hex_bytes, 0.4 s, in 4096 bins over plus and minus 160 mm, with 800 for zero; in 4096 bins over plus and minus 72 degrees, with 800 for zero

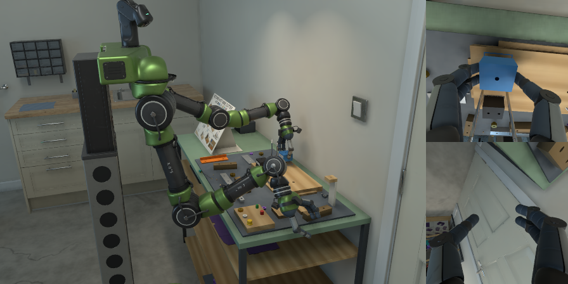R 312 699 1088, 67 74 -1, 47 -42 78, 63, tips 0 -41 145, 12 40 146, -12 40 146. L 344 694 1730, 0 100 0, 27 0 -96, 49, tips 0 34 145, 12 -33 147, -12 -33 147. Base. Camera 778, -1 34 94, 100 3 0

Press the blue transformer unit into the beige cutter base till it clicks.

8008008008008008007EF8008008008008008008008008008048038558137F9800BA4800800800800800800800800800800800800
